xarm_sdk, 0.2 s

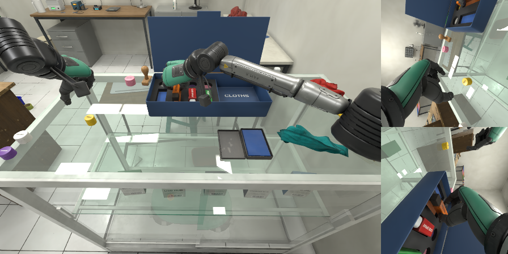R 621 49 75, 65 0 -76, 0 100 -1, 10, tips 15 30 124, 15 64 125, 6 45 63, -10 43 56, -22 42 51. L 504 318 130, 17 47 -87, -93 36 1, 35, tips 15 -12 125, 15 -81 125, 6 -43 74, -10 -40 66, -22 -39 60. Base. Head 0 44. Camera 95 0 414, 70 0 -71, 0 -100 0
right.set_servo_cartesian([620.5, 48.7, 75.3, -179.5, 40.2, -179.5])
right.set_gripper_position(86)
right.move_thumb(15.2, 29.6, 124.0)
right.move_index(15.3, 63.7, 125.4)
right.move_middle(6.3, 45.1, 62.9)
right.move_ring(-9.9, 43.1, 55.7)
right.move_little(-21.9, 41.6, 50.9)
left.set_servo_cartesian([503.8, 317.8, 130.1, 179.6, 29.8, -111.1])
left.set_gripper_position(313)
left.move_thumb(14.9, -12.1, 124.6)
left.move_index(15.3, -81.5, 125.4)
left.move_middle(6.0, -43.4, 74.3)
left.move_ring(-9.7, -40.0, 65.9)
left.move_little(-21.6, -39.0, 59.7)
base.move(0.0, 0.0, 0.0)
head.move(-0.1, 44.0)

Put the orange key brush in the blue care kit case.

right.set_servo_cartesian([617.9, 47.6, 73.0, -178.2, 40.7, -178.1])
right.set_gripper_position(0)
right.move_thumb(15.9, 40.1, 121.5)
right.move_index(17.3, 52.5, 122.1)
right.move_middle(6.2, 44.4, 62.6)
right.move_ring(-10.0, 43.4, 55.5)
right.move_little(-21.5, 41.7, 50.9)
left.set_servo_cartesian([503.6, 317.6, 130.2, 179.6, 29.8, -111.1])
left.set_gripper_position(315)
left.move_thumb(15.0, -12.1, 124.6)
left.move_index(15.3, -81.6, 125.5)
left.move_middle(5.7, -43.6, 74.1)
left.move_ring(-9.8, -40.1, 66.4)
left.move_little(-21.5, -39.0, 59.8)
base.move(-0.2, 0.1, 0.0)
